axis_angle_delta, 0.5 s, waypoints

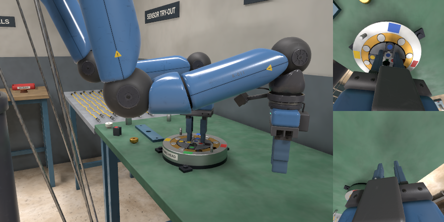R 413 -389 947, 0 0 -100, -78 -63 0, 31. L 436 -82 914, 0 0 -100, 63 -77 0, 31. Base. Camera -86 -719 1188, 53 82 -23, 84 -54 0

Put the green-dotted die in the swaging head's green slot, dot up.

right position: 0.0 0.0 0.0; rotation: -0.55 0.80 0.23 0.1
left position: -0.4 4.2 3.5; rotation: -0.01 -0.01 -1.00 4.0
base: 0.0 0.0 0.0
